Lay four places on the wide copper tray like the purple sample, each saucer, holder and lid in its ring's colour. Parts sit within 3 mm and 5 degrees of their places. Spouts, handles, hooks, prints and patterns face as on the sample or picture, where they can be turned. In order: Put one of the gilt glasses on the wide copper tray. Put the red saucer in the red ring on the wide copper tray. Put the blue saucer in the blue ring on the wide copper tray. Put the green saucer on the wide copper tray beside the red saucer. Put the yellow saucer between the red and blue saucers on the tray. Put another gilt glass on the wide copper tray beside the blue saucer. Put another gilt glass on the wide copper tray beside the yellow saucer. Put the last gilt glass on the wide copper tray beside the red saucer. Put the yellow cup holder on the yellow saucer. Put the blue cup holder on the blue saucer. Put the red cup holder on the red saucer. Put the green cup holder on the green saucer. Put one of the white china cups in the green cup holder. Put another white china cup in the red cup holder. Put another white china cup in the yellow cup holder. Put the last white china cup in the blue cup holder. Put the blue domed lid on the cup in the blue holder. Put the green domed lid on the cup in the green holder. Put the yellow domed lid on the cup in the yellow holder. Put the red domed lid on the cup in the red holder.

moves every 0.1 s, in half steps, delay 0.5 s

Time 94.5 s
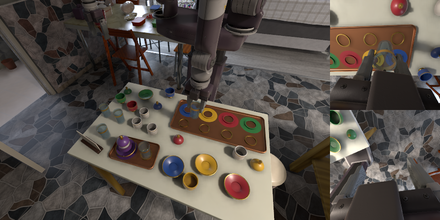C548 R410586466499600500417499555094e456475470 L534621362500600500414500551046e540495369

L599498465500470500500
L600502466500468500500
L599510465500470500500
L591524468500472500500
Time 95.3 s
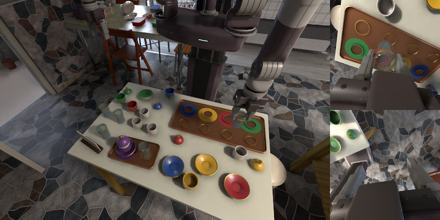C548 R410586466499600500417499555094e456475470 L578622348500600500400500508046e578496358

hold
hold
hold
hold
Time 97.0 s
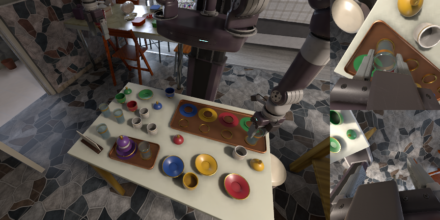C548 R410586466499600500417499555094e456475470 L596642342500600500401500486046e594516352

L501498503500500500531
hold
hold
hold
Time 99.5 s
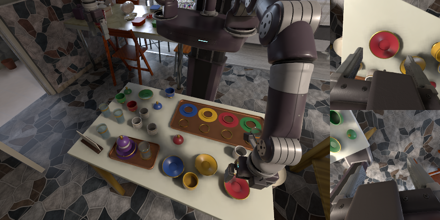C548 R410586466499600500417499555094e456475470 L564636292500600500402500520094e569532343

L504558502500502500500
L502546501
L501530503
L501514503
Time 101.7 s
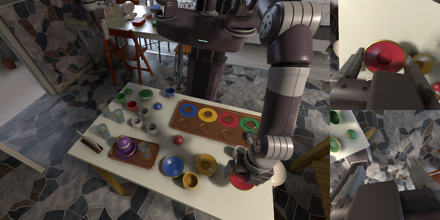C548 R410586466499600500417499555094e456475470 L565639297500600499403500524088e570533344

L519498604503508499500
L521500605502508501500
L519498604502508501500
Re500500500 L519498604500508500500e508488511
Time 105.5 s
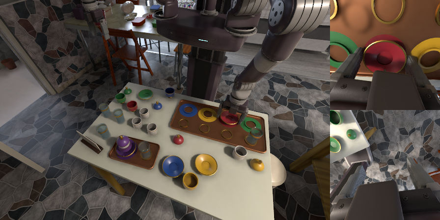C548 R410586466499600500417499555094e456475470 L578653372500600500411500545094e578529353

L426460438500488500500
L421476430500488500500
L417488429501490503500
L417494429501490503500
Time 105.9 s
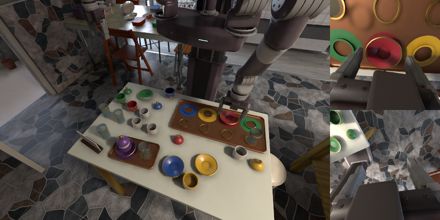C548 R410586466499600500417499555094e456475470 L577644370500600500410500544094e576519355

L418496427500488500500
L417498429500490500500
L413498429499490502500
L413496429499490502500
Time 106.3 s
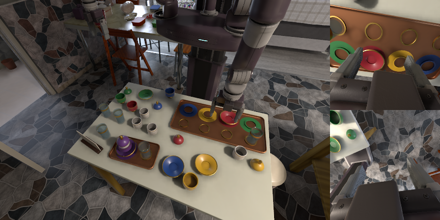C548 R410586466499600500417499555094e456475470 L561634358501600499407501536094e561507358

L417496429499490502500
L417498429499488502500
L416500428499488502500
L418502431499490502500
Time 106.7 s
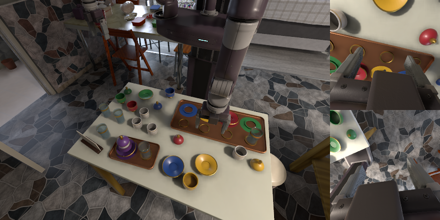C548 R410586466499600500417499555094e456475470 L545633344501600500404501529094e550509359

L423506436499492502500
L442514450497492501500
L463518467
L483510485498498504500
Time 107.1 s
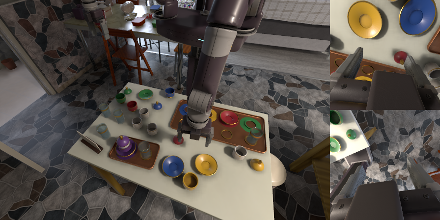C548 R410586466499600500417499555094e456475470 L524633327501600501402501520094e541516358

L498502495
hold
hold
L502530501
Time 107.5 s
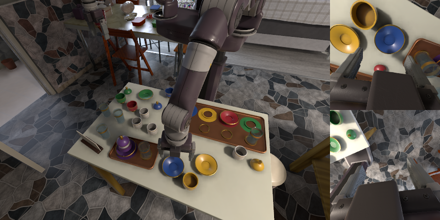C548 R410586466499600500417499555094e456475470 L508634313501600501401501513094e535530356

L504560500
L506566501
L505560503
L504546502
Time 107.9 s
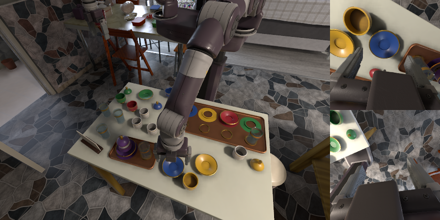C548 R410586467499600500417499555094e456475470 L505636311500600500401500512094e535534356

L504530502
L504514502
hold
hold
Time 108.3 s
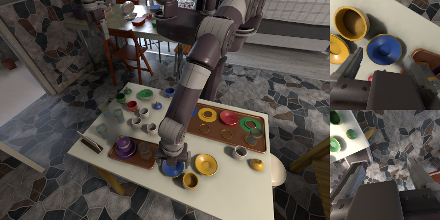C548 R410586466499600500417499555094e456475470 L506646311500600500401500512094e535545356

hold
L502498501500500500486
hold
hold
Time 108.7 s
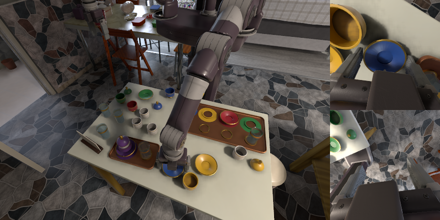C548 R410586466499600500417499555094e456475470 L506653311500600500401500512094e536553357

hold
hold
hold
L501478503500502500500
L502454505500504500500
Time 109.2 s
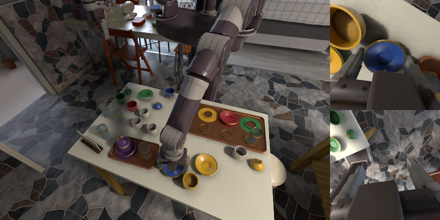C548 R410586466499600500417499555094e456475470 L506653311500600500401500512088e536553357

L507432517500506500500
L513420536500510500500
L520428562501514498500
L525442583503514499500
L529462593503514499500
L531478597503514499500
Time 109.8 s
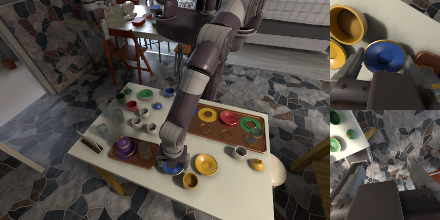C548 R410586466499600500417499555094e456475470 L506647312500600499401500514088e535547356

L532490600503514499500
L531496601501512498500
Re500502500 L532498604500512500500e486466531
L531498601502514501500
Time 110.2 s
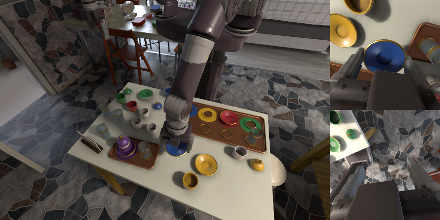C548 R410586467499600500417499555094e456475470 L510633326499600499403500523088e534523359

L532498600503514499500
L532500600503514499500
L530502599500514500500
Re500502500 L532508600500514500500e468504540
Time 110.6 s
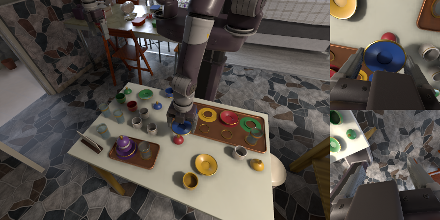C548 R410586466499600500417499555094e456475470 L515632345500600499405500532088e533511367

L530518592501512498500
L526528581503512499500
L519534555502510501500
L513534531502506501500
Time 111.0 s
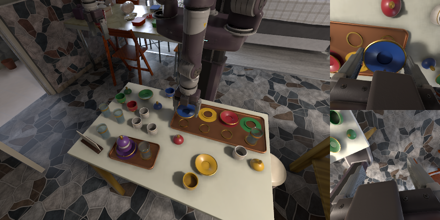C548 R410586467499600500417499555094e456475470 L522632367500600500409500541088e530506375

L507520513
hold
L502500501499500502500
hold
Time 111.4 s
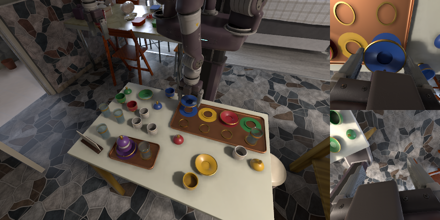C548 R410586467499600500417499555094e456475470 L528637388500600499414501551088e523510384

hold
L500514500
L497532496
L499536497
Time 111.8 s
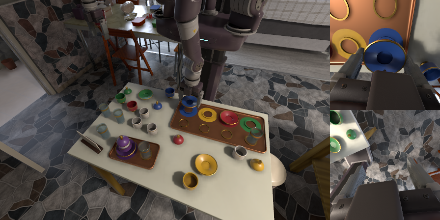C548 R410586466499600500417499555094e456475470 L528641391500600500415500552088e520515386

L500532500
L502526501
L504522502
L502518501
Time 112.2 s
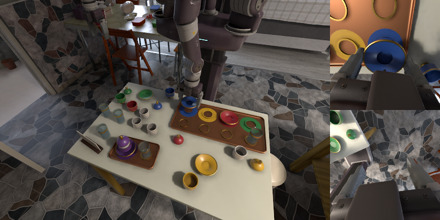C548 R410586467499600500417499555094e456475470 L528644391500600500415500552088e520516386

L502514501
hold
hold
L503500499500500500510
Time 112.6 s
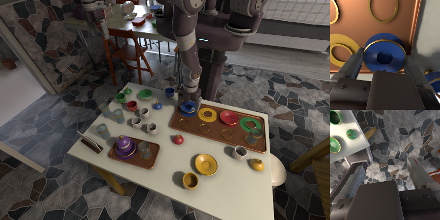C548 R410586466499600500417499555094e456475470 L528651390500600500415500552088e519524385

hold
hold
L502500501
hold
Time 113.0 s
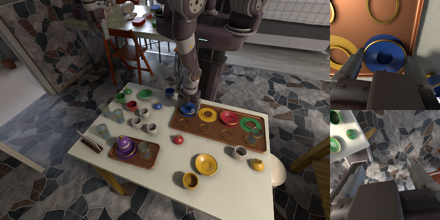C548 R410586467499600500417499555094e456475470 L528653390500600500415500552088e518527385

hold
L502478501500502500500
L498452504500504500500
L481434511500510500500
L462426521500516500500
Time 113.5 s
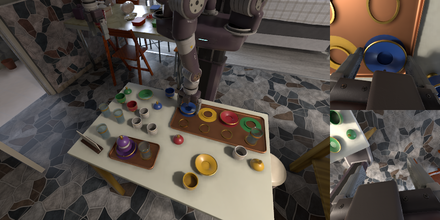C548 R410586466499600500417499555094e456475470 L528653390500600500415500552094e518527385

L439438532500520500500
L418458541500522500500
L408474547500522500500
L408486547503522499500
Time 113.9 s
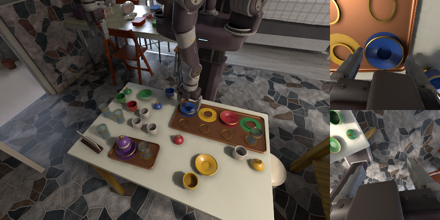C548 R410586466499600500417499555094e456475470 L527646391500600500416500554094e519522386

Re498500499 L404492547502522501500e487504556
L402494547500522500500
L404494547500522500500
L407498551502522501500
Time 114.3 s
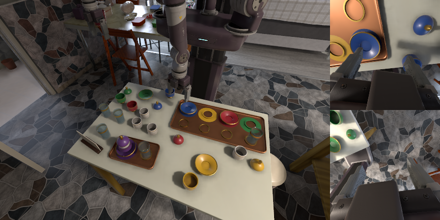C548 R410586467499600500417499555094e456475470 L512635399500600499425501566094e515509398

L407502549502522501500
L415504544501520503500
L435510534501516503500
L460516522502510501500
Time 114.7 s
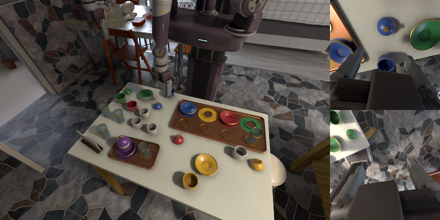C548 R410586466499600500417499555094e456475470 L491633409501600499437501578094e511509411

L481512511
L495502504501502503500
hold
hold
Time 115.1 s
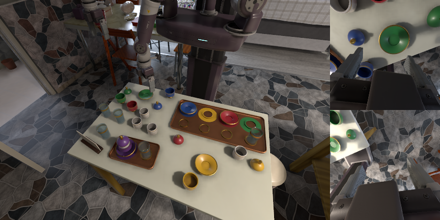C548 R410586467499600500417499555094e456475470 L471634419500600499450501586094e506515419

L500520500
L498542499
L498554499
L500556500
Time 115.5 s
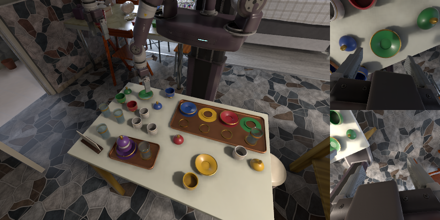C548 R410586466499600500417499555094e456475470 L467636421500600500453500588094e504520421

L503546499
L504532500
L504522502
L502516501
